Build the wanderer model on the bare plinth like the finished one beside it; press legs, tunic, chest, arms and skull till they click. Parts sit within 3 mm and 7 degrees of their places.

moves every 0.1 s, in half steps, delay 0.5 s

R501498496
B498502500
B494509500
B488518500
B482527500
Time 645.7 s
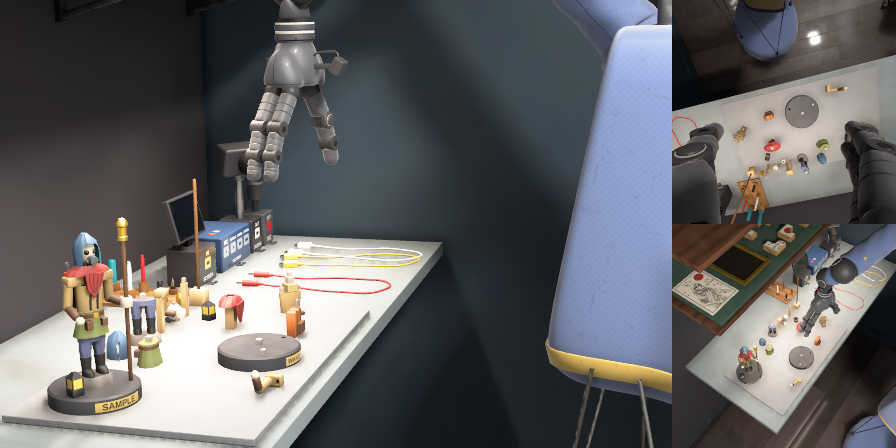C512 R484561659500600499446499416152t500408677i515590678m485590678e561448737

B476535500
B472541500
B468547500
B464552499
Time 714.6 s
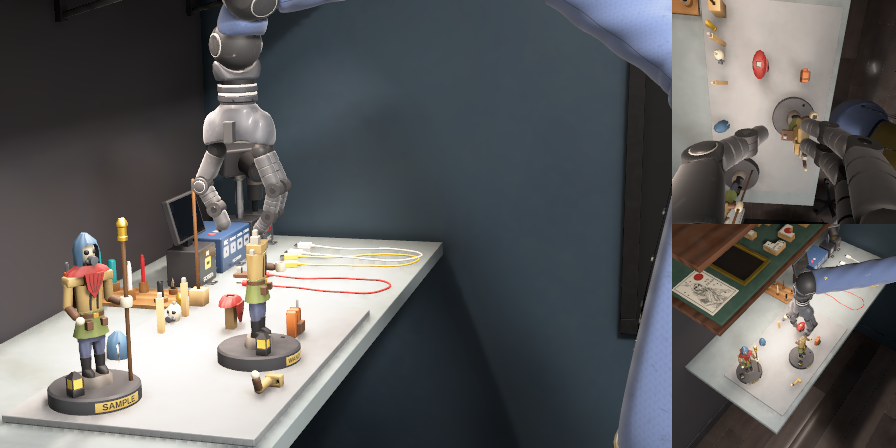C512 R462582659500600499597500475041t500468677i515531678m485533681e569474685

hold
R502498498
hold
hold
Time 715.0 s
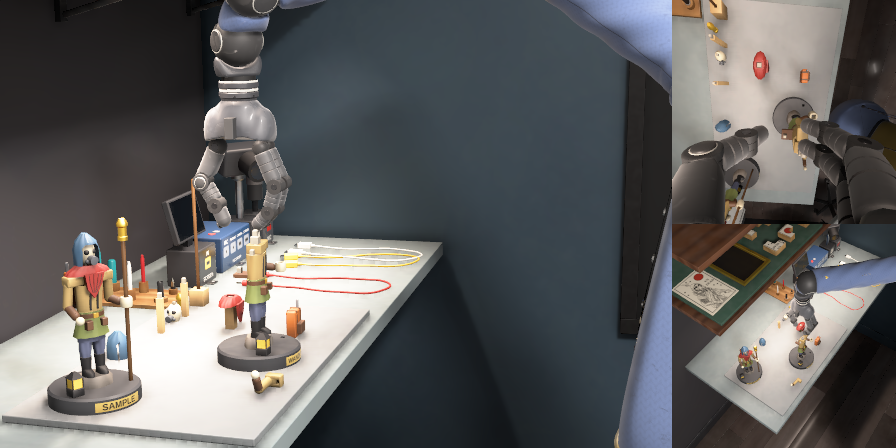C512 R462582659500600499597500475040t500468677i515531678m485530678e569474685

hold
R501486496500504500500t500506500i500495500m500494500
R503474491500512498500e496488486
R505470477499528496500t500506500i500495500e491472469
R504476459499542492500t500505500i500494500m500495500e482472460
R504490445500552490500t500503499i500498499m500497499e473476456
R502506435500558490500t500508497i500494498m500494498e466496465
R501518429500560490500t500501500i500498500m500499500e463506469
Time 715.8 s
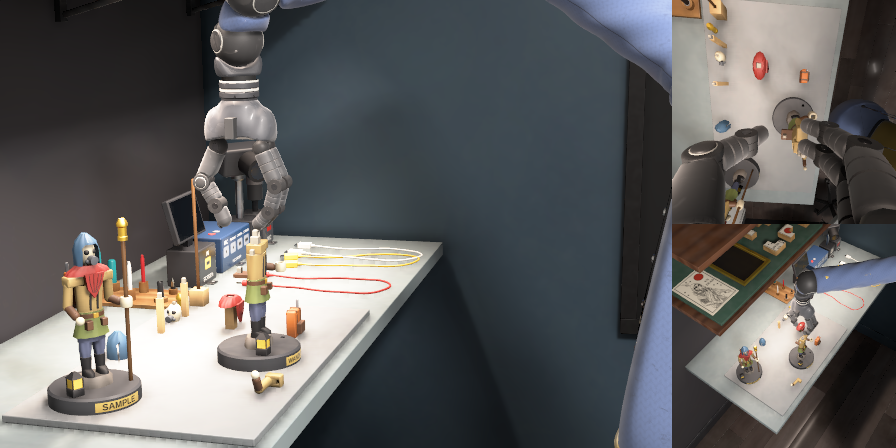C512 R462581659500600499597500474038t500469677i515530678m485530678e569474685

R499526431498562490500e462514474
R496528434498562488500e459528484
R496532438498562488500e459532486
R493536440496560486500t500499500e460534488
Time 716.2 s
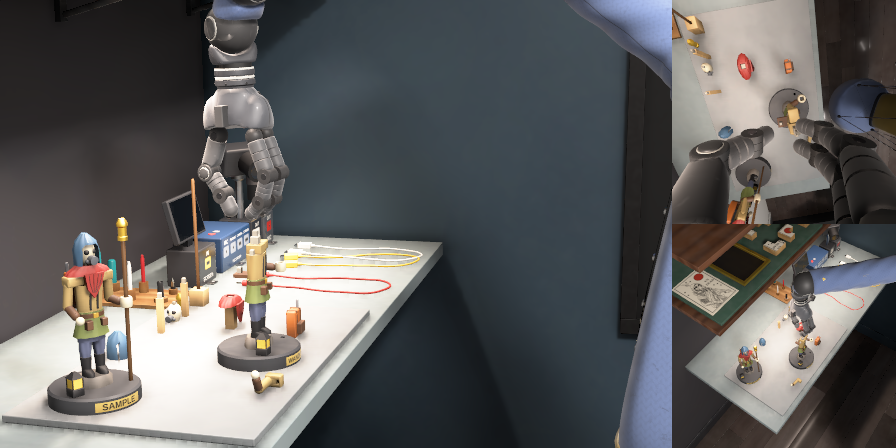C512 R463577650505600498582495443024t500476677i515523678m485523678e565467676

R493538442496560486500e461546498
R492540449494562485500e461560510
R493544453493562483500e467554507
R493548457491562479500e467558511
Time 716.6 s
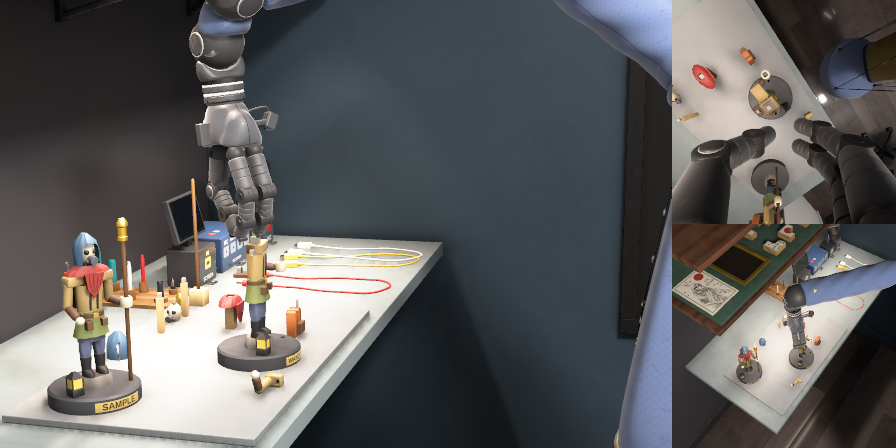C512 R463582638511599494553490416022t500477677i515522678m485522678e559469672

R496548458490560477500
R499550466488560474500
R504554473485558470500e479588534
R509556478485556466500e484580529
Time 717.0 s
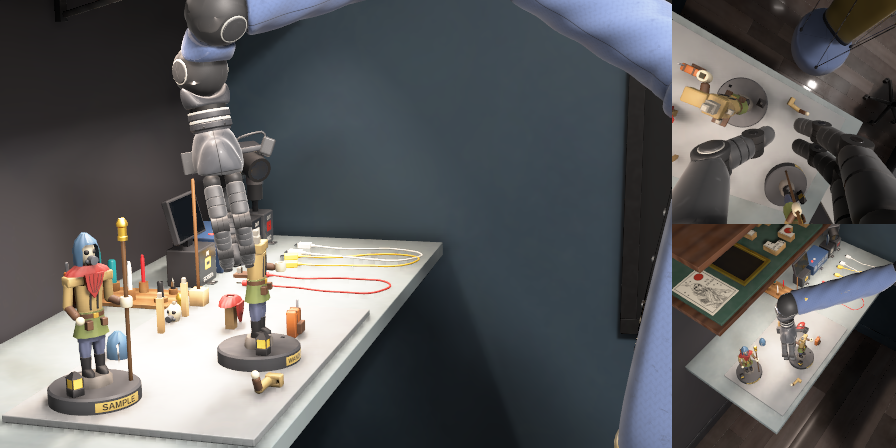C512 R461592625518597484503483402023t500477677i515522678m485522678e550480671

R515556479486552464500e486588530
R520554483486546464500e489596532
R520548485488540463500e492582526
R517534489491530471500e494552513
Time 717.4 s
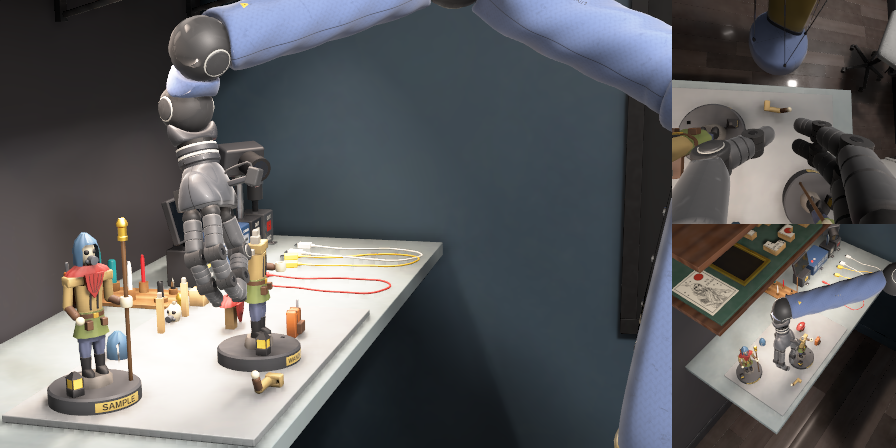C512 R461603616525591467457480412023t500476677i515522678m485522678e545497677

R511518490495518481500e494526503
R507506493498508490500
hold
hold
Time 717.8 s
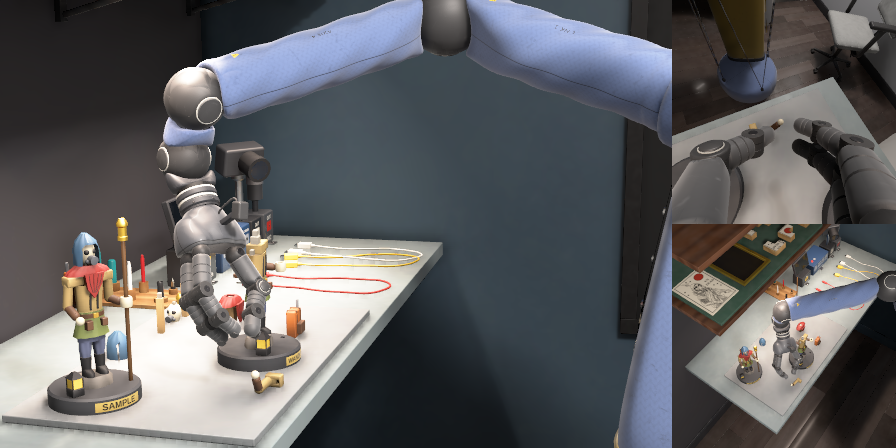C512 R464615612533579448424489435023t500476677i515522678m485522678e543514684

hold
hold
R505504491
R508512487500502502500
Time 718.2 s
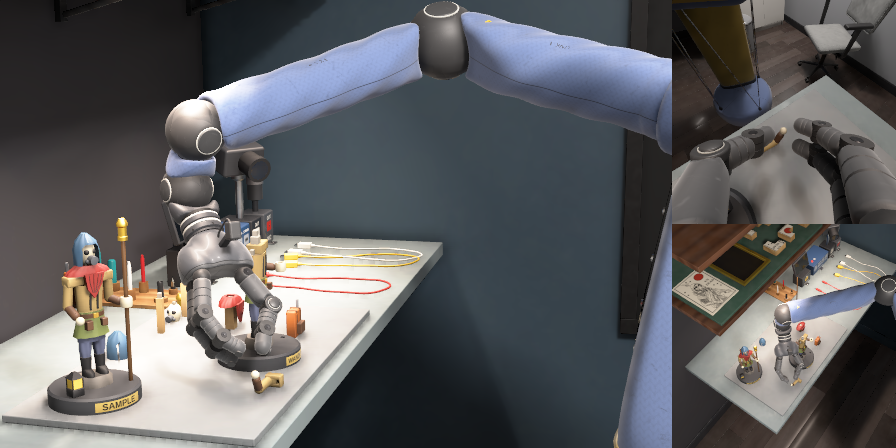C512 R466619611536573442416498445023t500476677i515522678m485522678e543517685

R511520482
R513522480
R511520478
R508514485
hold
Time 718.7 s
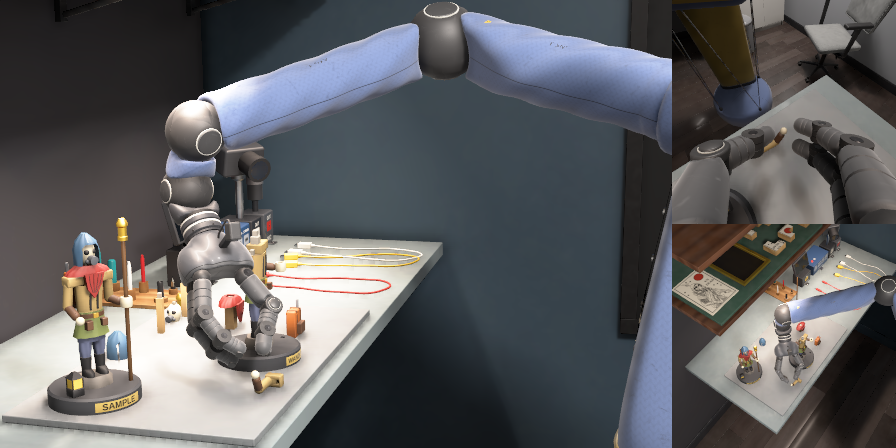C512 R466619611536573442416498445023t500476677i515522678m485522678e543518685

hold
R502498498
hold
hold
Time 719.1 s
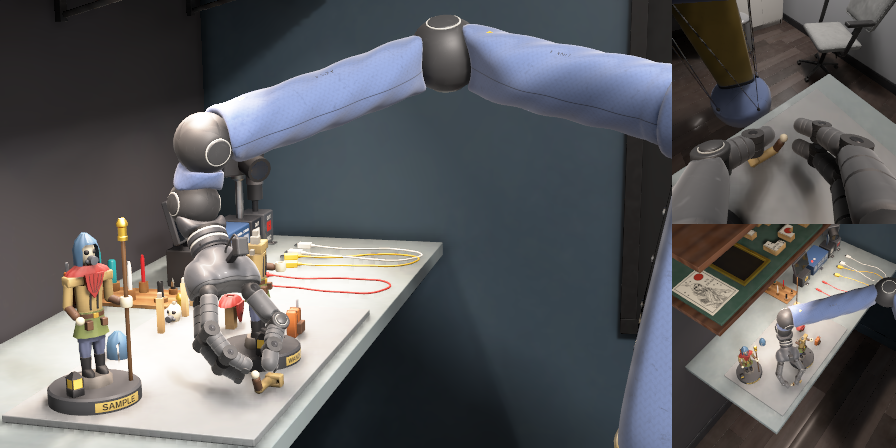C512 R469624607535573442416497446023t500476677i515522678m485522678e544523688

hold
Rt500507501m500490497
hold
Rt500507500m500490497
Rt500505499m500490496
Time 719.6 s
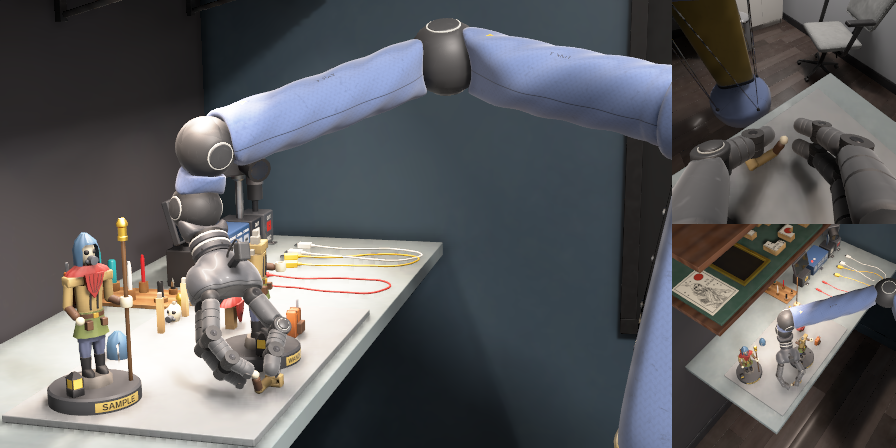C512 R469625607535573442416497446023t500476677i515522678m485522678e544524688

Rm500490496
Rt500504499m500491496
Rt500506498m500491495
Rt500508498m500491496
Rt500510497m500491496
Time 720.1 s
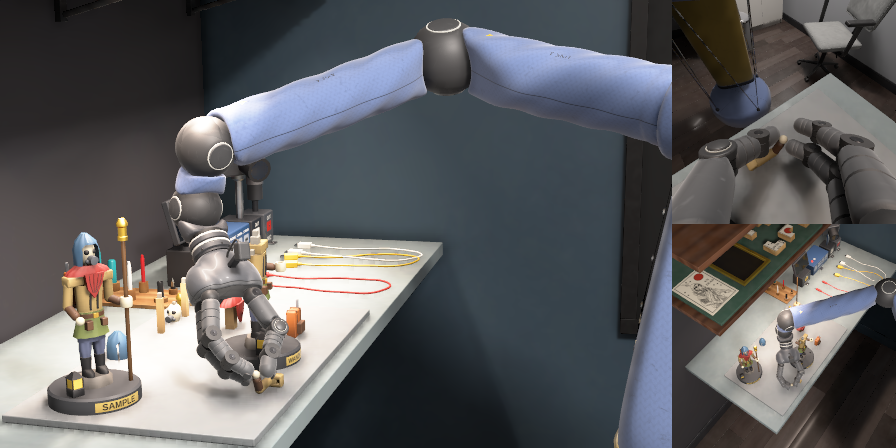C512 R469625607535573442416497446011t500484677i515522678m485512675e544524688

Rt500512496
Rt500513495
hold
R501496496
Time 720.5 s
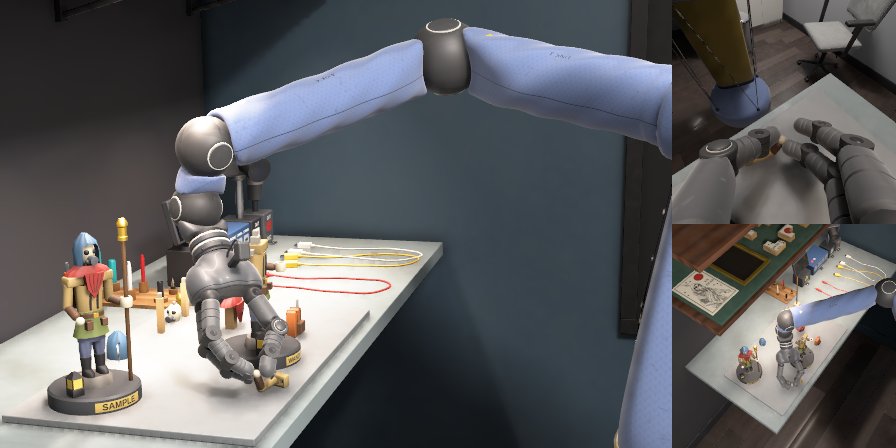C512 R469625607535573442416497446009t500484677i515522678m485508673e544524688

R501486496502498502500
R502474498505496503500
R502464502516490510500
R503458506531480517500
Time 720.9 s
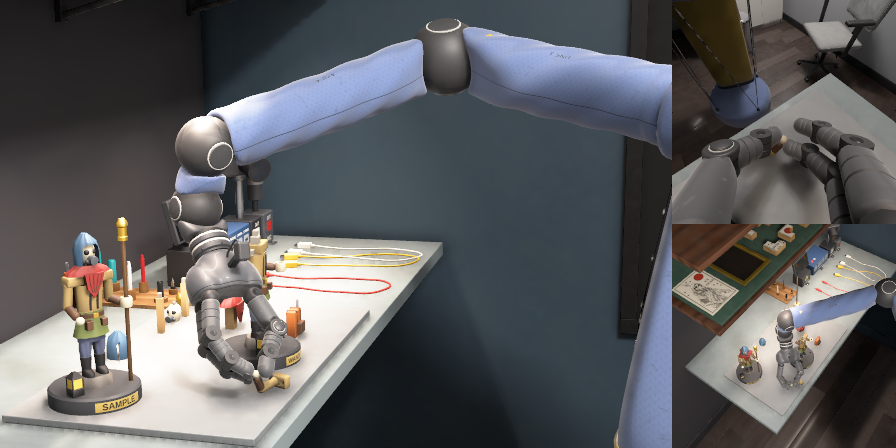C512 R469625607535573442416497446007t500486677i515522678m485510674e544524688

R504454510544470522500e483376428
R504452512550462523500e479364404
R502454516554456522500e479368390
R503456520554454520500e482380385
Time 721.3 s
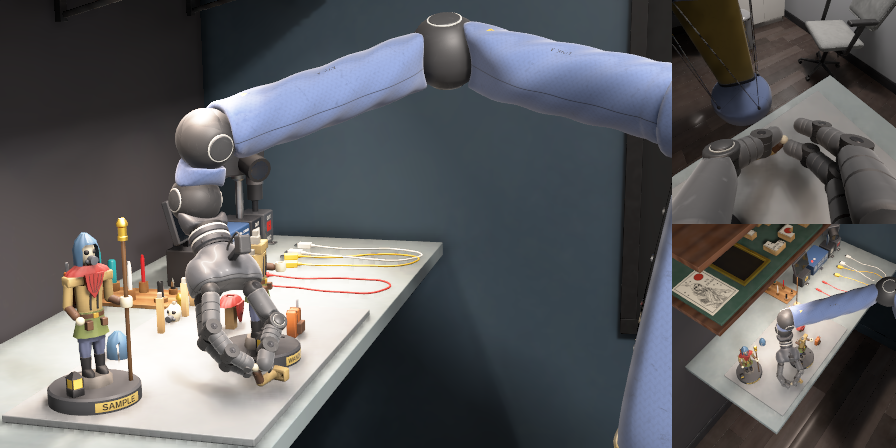C512 R469621607534577447418497443007t500487677i515522678m485510674e545518687

R501458520551450518500
R501460522549448519500
R503462522549446519500
R504466526549446517500e507426404
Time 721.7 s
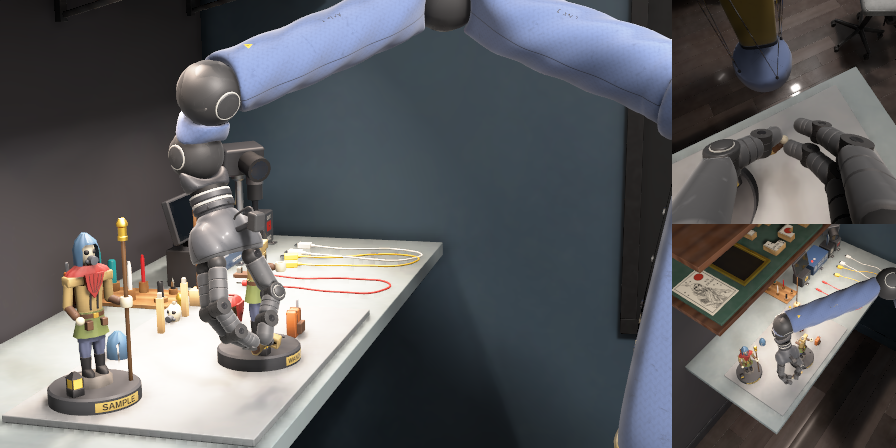C512 R470613610529593478432504427007t500487677i515522678m485510674e543498675

R506468527549448517500e510434409
R509470531547448517500e512442421
R511474535547450519500
R514480540550452521500
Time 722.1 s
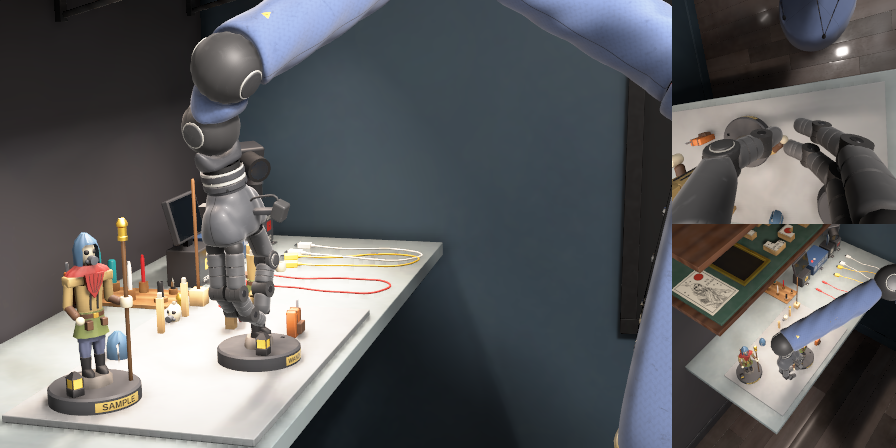C512 R470605616515597521460525412007t500487677i515522678m485510674e541475653

R517490542548460521500
R516498538544468520500
R512506526534478513500
R508508511524486508500
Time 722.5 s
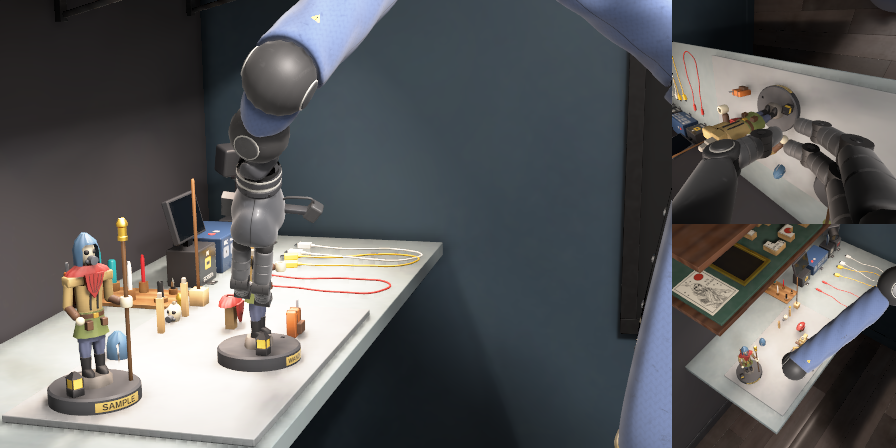C512 R470598625485581556491555417007t500487677i515522678m485510674e545457632

R504506501513494504500e480514463
hold
hold
hold
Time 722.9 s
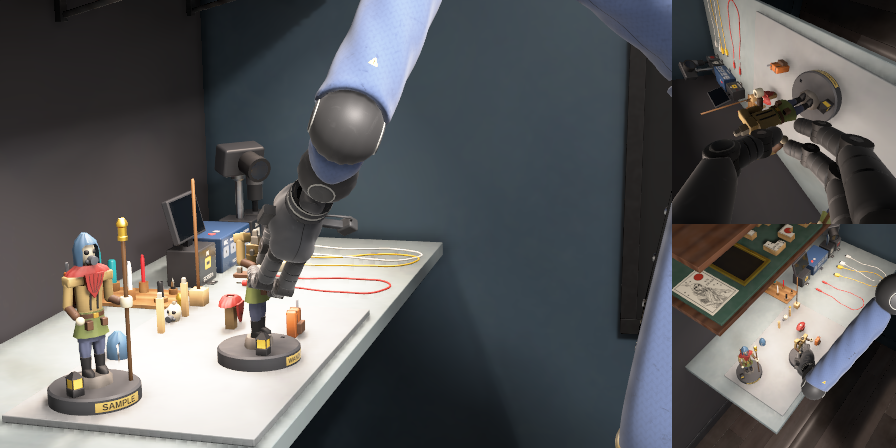C512 R473597634460558570500577436007t500487677i515522678m485510674e543455619

hold
hold
hold
R502498500
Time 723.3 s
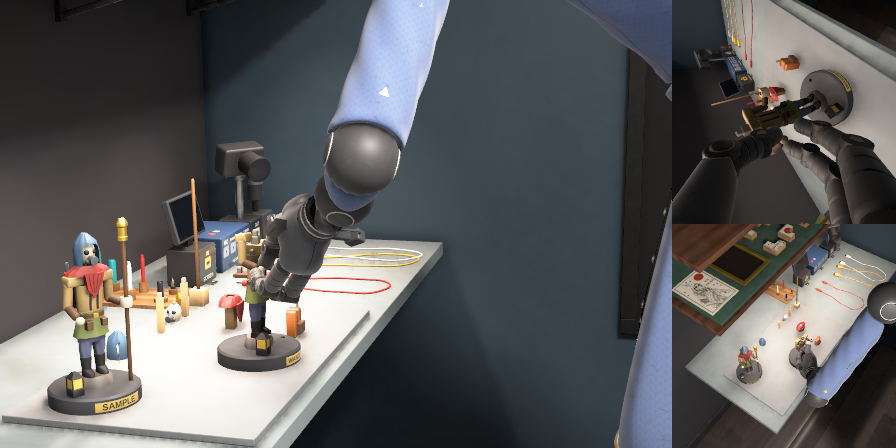C512 R473598634457554572500580441007t500487677i515522678m485510674e541456614

hold
hold
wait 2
Re502506502
Re509508505
